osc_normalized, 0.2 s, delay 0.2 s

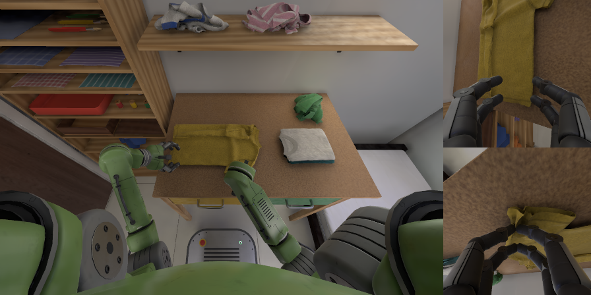R 405 -104 824, 46 -20 -87, 41 91 0, 0, tips 18 -9 144, 18 6 143, -18 5 143, -18 -5 143. L 443 206 895, 48 -39 -79, -85 0 -52, 49, tips 19 33 147, 18 -33 147, -18 -33 147, -18 33 147. Base. Head 0 57. Camera 101 0 1500, 54 0 -84, 0 -100 0

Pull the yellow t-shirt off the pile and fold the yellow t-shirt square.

[0.010, -0.017, 0.061, -0.001, 0.001, 0.028, 1.00, 0.000, 0.000, 0.000, 0.000, 0.000, 0.000, 0.000, 0.000, 0.000, 0.000, 0.000, 0.000, 0.000, 0.000, 0.000, 0.000, 0.000, 0.000, 0.21, 0.000, 0.000, 0.000, 0.000, 0.000, 0.000, 0.000, 0.000, 0.000, 0.000, 0.000, 0.000, 0.000, 0.000, 0.000, 0.000, 0.000]
